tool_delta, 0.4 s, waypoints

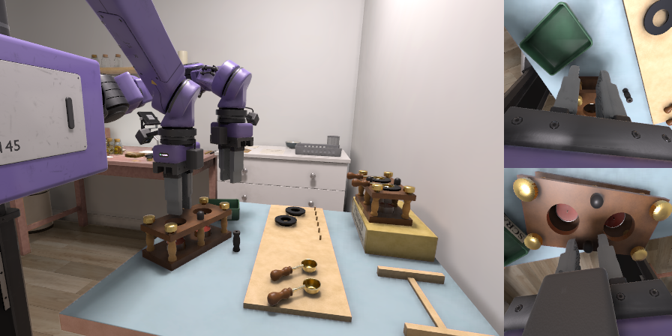R -139 183 519, 0 100 0, -26 0 -96, 27. L -46 146 623, 0 100 0, 71 0 -70, 25. Base. Camera 263, 0 20 98, 100 -2 0

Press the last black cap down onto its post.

R500501489500500500500 L500500501 B500500500
